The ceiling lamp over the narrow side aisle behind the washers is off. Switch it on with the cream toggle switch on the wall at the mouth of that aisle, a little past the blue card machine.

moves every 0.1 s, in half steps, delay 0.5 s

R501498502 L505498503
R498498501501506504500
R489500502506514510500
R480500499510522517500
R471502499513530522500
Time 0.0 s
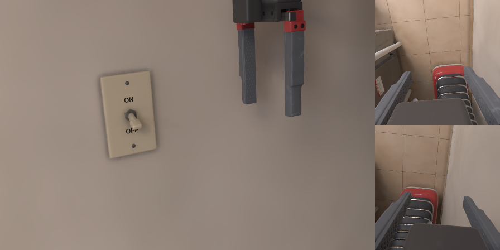C515 R526534388500600500456500590080e575469394 L545517319500600500456500590080e593453332

R467502498514536526500
R464502497514538528500
R464502497511540530500
R464502497511540531500e511530472
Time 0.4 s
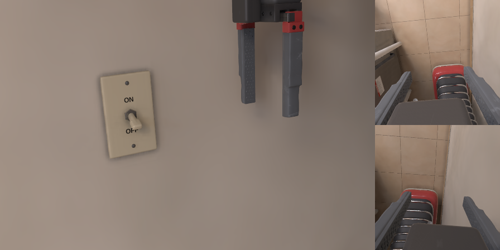C515 R525534388498600502459498591080e575470393 L545517320501600500456500590080e593453332

R465504500510540533500e518522469 Le494506507
R463502499510538535500e518522469 Le495506505
R464498497508536535500
R464498497506536536500
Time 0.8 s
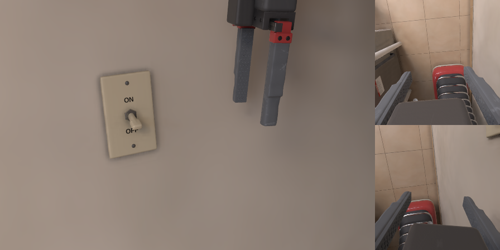C515 R520535387486598511477486596080e577474389 L545517319501600500456500590080e593453332

R464498497505536538500
R463500499503536538500
R465502500503534538500
R463500499501534539500
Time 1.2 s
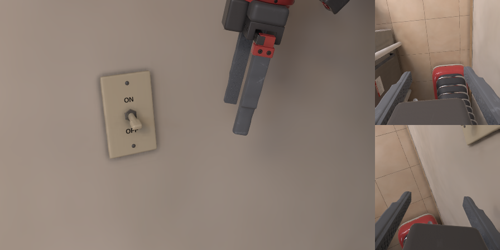C515 R514536387473594520501479598080e580478385 L545517319500600500456500590080e592453333

R464498497500532541500
R463498499498532541500
R464498497498530543500
R465500500496528542500
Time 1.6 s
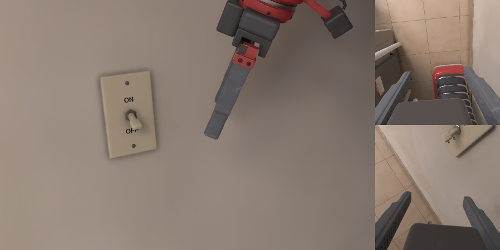C515 R508536386460587529524479595080e582484381 L545517319500600500456500590080e592453333

R469498499496526540500
R474498498496520534500
R482496500498516524500
R490498500499508514500
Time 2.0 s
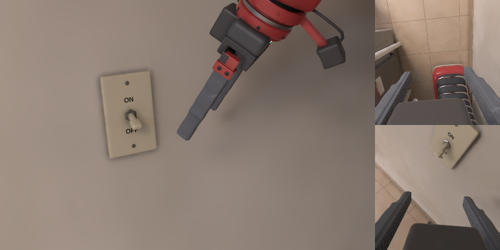C515 R502536386449578538544486589080e582492379 L545517319501600500456500590080e592453333

hold
hold
hold
hold
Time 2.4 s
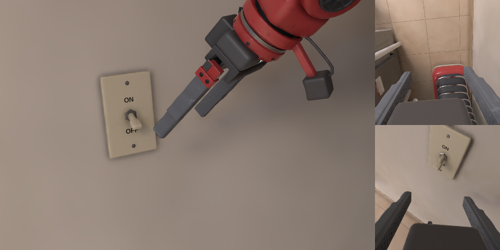C515 R497536385440567544557497582080e582499377 L545517319501600500456500590080e592453333

hold
R503498503
R505496505
hold
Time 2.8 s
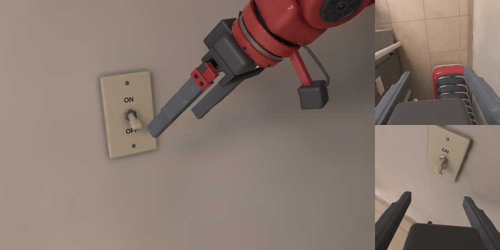C515 R496536385438564545559500580080e582501376 L545517319501600500456500590080e592453333

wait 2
R501498504500500500460
R494504509500500500460
R482512516500500500460
R470522523500500502460
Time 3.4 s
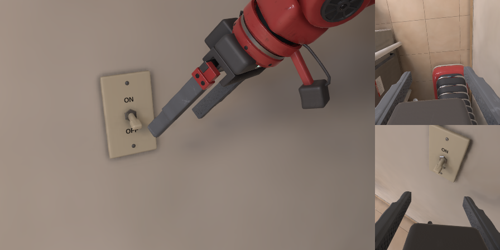C515 R496536385438565545559500581080e582501376 L545517319501600500456500590080e592453333

R460528529500500502460
R455532532500500500460
R453532534
R457530533
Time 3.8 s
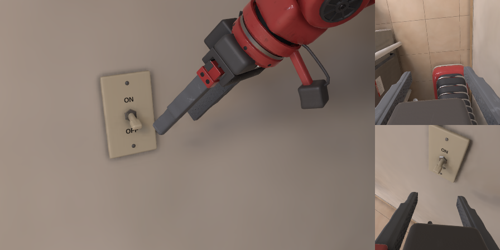C515 R496536386438564545559500581053e582501376 L545517319501600500456500590080e592453333

R462528530
R470524523
R477518519
R484508515498500501500
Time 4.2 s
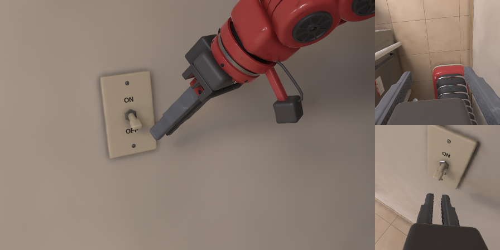C515 R489541390438564546559500580004e578501378 L545517320501600500456500590080e592453333

R491500510
R497490505e489486503
R501480504e492476498
R504470499
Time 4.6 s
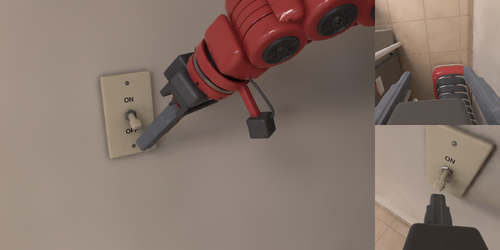C515 R483545394439564546560499580000e573500381 L545517319501600500456500590080e592453333

R507464498
R506460499
R504460501
R503472505 L507498504
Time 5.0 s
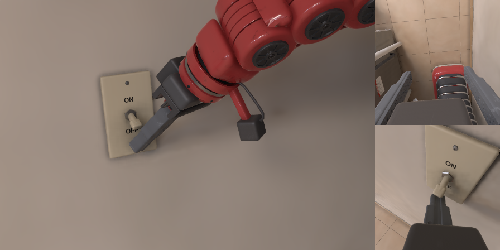C515 R481546395438564546560500580000e571499382 L545517320501600500456500590080e592453333

hold
hold
R503496503
hold
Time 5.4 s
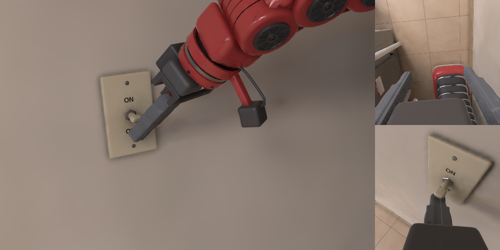C515 R481541394438564545559500580000e571495381 L545517319501600500456500590080e593454332

hold
R525490498500500500540
R549480493500500500540
R581468487500500500540
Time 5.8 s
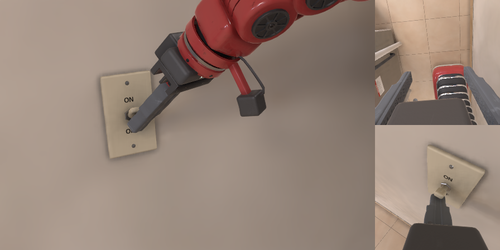C515 R481539395438564545560500580000e571493381 L545517320501600500456500590080e593454332

R605458484502500500540e586524484
R615450483502500500540
R613452482502500500540
R598458485500502500539e554528505
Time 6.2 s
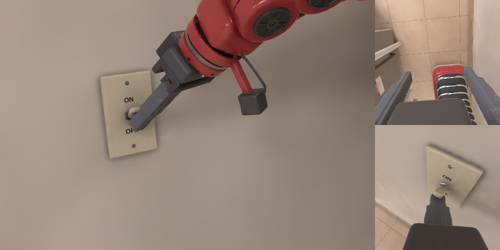C515 R482538395438564545560500580000e572493381 L545517319501600500456500590080e593454332

R579468488e528534511
R551480492500502498500e506528508
Re501516502
L503498503
